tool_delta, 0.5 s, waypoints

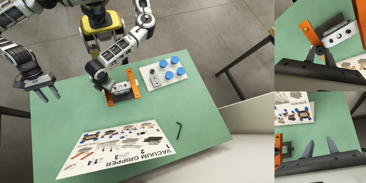R -378 575 160, 19 82 -54, -94 0 -34, 43. L -143 638 236, 0 100 0, 89 0 -45, 30. Base. Camera 762, 3 94 33, 100 -4 0

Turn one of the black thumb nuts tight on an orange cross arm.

R500500500 L499500500500500502515 B500500500
